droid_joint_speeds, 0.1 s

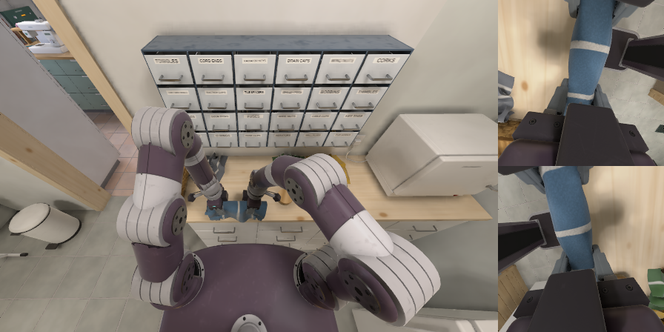R joints -28 -6 75 80 19 28 -79, 339 -3 128, 0 17 -98, 100 0 0, 43. L joints -8 29 11 132 50 11 -131, 336 118 131, -1 -14 -99, -100 -1 1, 46. Torso joints 806. Base. Head 0 52. Camera 18 0 826, 62 0 -78, 0 -100 0

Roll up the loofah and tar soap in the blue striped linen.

[0.00, -0.03, 0.00, 0.03, 0.00, 0.00, 0.00, 0.57, -0.01, -0.01, -0.02, 0.02, -0.03, 0.00, 0.03, 0.54, 0.000, 0.000, 0.000, 0.00, 0.00, 0.00]
